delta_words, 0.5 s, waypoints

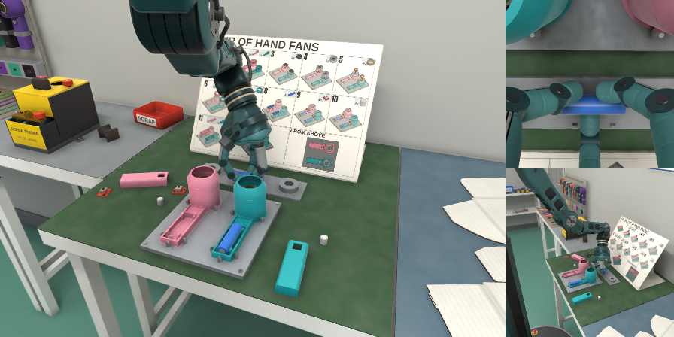R -14 394 624, 0 100 0, -63 0 78, 19, tips 0 -16 150, 13 8 151, -19 11 153. Base. Camera 422, 0 51 86, 100 0 0

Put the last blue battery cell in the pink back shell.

R left 13 up 70 near 45 ccw 25 close 16t500507497i487493493m519489490 B500500500
